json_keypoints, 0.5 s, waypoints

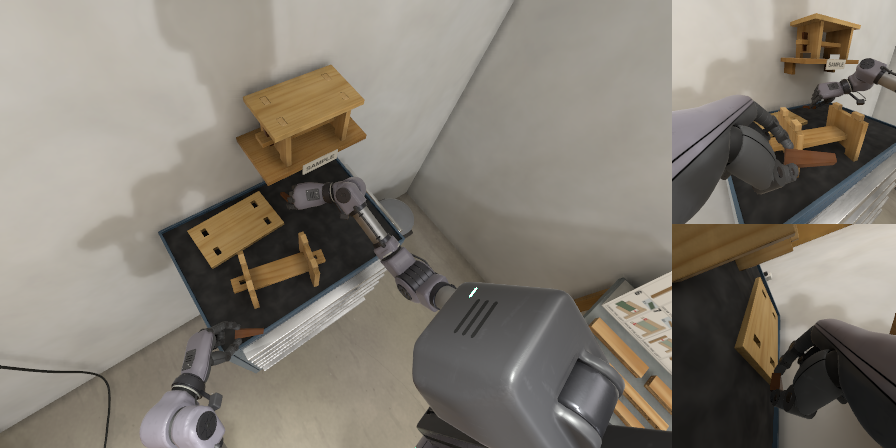R 717 -242 70, 64 3 -77, 30 91 27, 8, tips 13 30 124, 22 60 125, 5 45 63, -12 43 56, -28 40 51. L 490 150 158, -9 -68 -73, -88 39 -26, 8, tips 15 -31 124, 22 -62 125, 5 -45 63, -12 -43 55, -28 -41 51. Base. Camera 298 130 1001, 25 -40 -88, -71 -70 11
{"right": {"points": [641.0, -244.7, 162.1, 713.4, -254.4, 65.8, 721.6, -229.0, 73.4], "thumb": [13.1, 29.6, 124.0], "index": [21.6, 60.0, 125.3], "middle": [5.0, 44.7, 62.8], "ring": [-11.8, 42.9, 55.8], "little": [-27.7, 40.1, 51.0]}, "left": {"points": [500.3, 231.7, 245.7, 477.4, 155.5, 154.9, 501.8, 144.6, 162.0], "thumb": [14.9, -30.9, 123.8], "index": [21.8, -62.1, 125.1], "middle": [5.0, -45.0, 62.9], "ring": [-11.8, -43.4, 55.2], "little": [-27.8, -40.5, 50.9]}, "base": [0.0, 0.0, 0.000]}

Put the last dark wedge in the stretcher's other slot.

{"right": {"points": [591.9, -246.3, 214.0, 637.7, -239.8, 102.9, 645.1, -222.2, 108.7], "thumb": [17.0, 51.9, 116.8], "index": [19.6, 39.1, 116.3], "middle": [5.0, 44.7, 62.7], "ring": [-11.6, 43.2, 55.7], "little": [-27.5, 40.2, 50.9]}, "left": {"points": [541.8, 205.4, 262.7, 539.6, 144.1, 159.1, 553.2, 132.2, 167.8], "thumb": [17.7, -52.5, 116.8], "index": [19.8, -41.1, 117.1], "middle": [5.0, -44.7, 63.5], "ring": [-11.6, -43.5, 55.2], "little": [-27.8, -40.5, 51.2]}, "base": [0.0, -0.1, 0.000]}
